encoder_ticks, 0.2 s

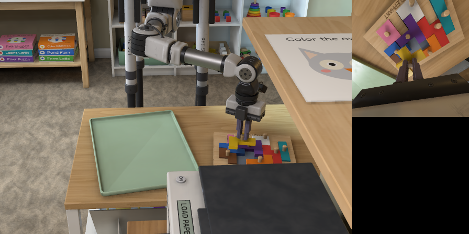R joints 13 96 -93 80 -83 88 -87, 772 272 97, 0 0 -100, 45 90 0, 12. Torso joints 573. Base. Camera 2071 99 903, -87 -2 -50, -3 100 1
2192,3143,985,2953,1101,3047,1058,12,573,0,0,2048

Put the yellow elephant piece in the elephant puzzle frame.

2150,3135,982,2910,1096,3041,1043,0,573,0,0,2048
